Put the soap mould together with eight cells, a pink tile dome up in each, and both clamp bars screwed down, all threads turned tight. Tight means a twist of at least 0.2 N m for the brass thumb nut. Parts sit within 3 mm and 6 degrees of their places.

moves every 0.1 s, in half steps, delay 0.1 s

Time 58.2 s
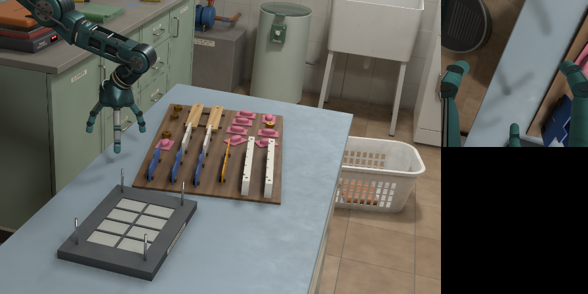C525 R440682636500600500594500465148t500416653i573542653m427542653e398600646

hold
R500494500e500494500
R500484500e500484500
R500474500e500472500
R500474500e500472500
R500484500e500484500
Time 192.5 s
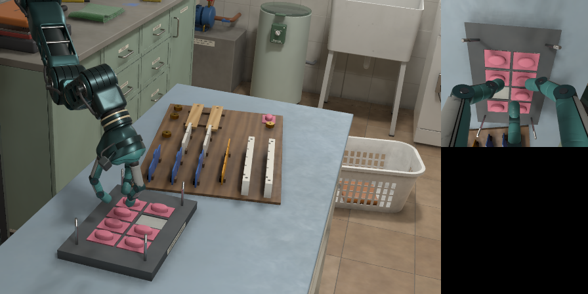C525 R460668533500600500424500565039t500473653i524514652m476514653e418634600

B493500561
B493500567
R499500502 B492499572
R501500503 B491499577
B490499581
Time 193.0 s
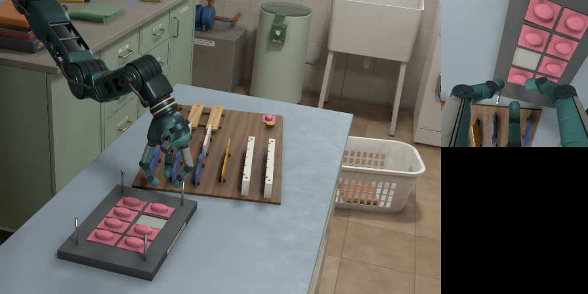C525 R483668557500600500412500547039t500473653i524514652m476514653e428634612

B491499584
B491499585
B490499586
B490499587
B490499587
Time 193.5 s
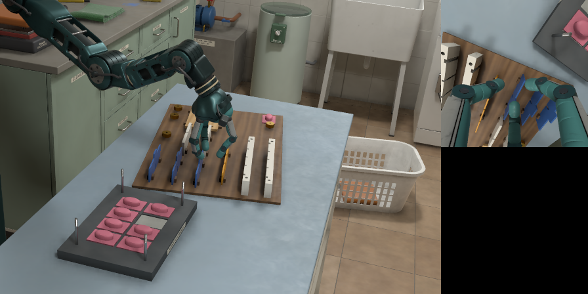C525 R507668601500600500401500516039t500473653i524514652m476514653e437634637

B491499585
B491499582
B491499579
B491499575
B492499569
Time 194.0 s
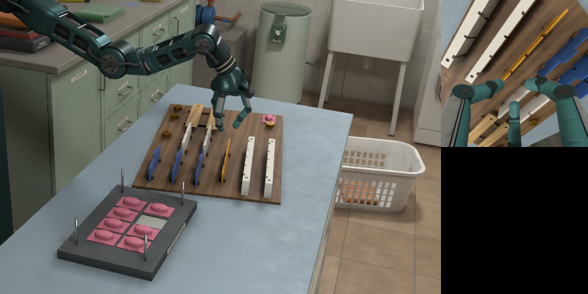C525 R515668645500600500401500486039t500473653i524514652m476514653e437634658

B493499563
B494499557
B495499550
R501500497 B496500542
B496500534
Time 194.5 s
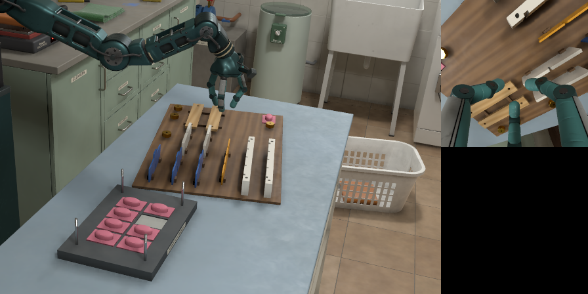C525 R513668676500600500406500466039t500473653i524514652m476514653e434634672

B497500526
R500500498 B498500517
R499500496 B499500508
hold
hold
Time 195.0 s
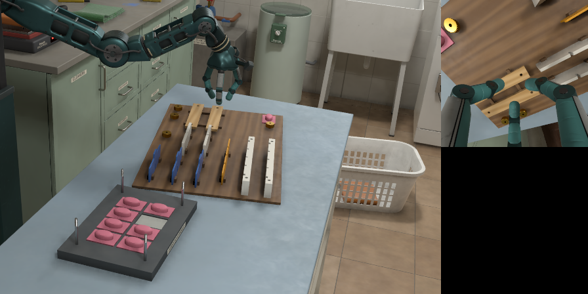C525 R511668685500600500409500459039t500473653i524514652m476514653e433634675

hold
B502500500
B511500500
B524500499
B539500499
